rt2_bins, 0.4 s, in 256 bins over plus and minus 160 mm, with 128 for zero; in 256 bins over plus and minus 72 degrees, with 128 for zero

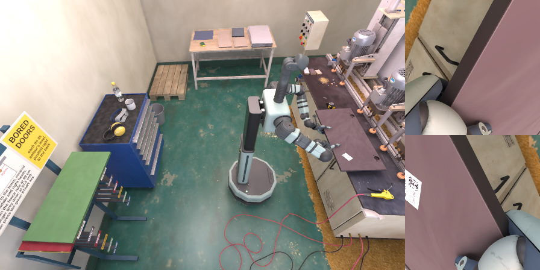R 597 -89 76, 96 18 19, 19 0 -98, 12, tips 14 29 102, 17 54 105, 3 54 105, -10 54 103. L 589 88 75, 97 -17 19, -19 -4 98, 12, tips 13 -27 103, 18 -52 106, 2 -52 106, -11 -51 103. Base. Camera -336 -1108 1452, -9 64 -77, 100 5 -8

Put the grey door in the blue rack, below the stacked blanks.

0 127 131 167 128 128 128 255 128 128 128 128 128 128 128 128 128 128 128 128 128 131 167 128 128 127 255 128 128 128 128 128 127 129 129 127 129 129 127 128 128 128
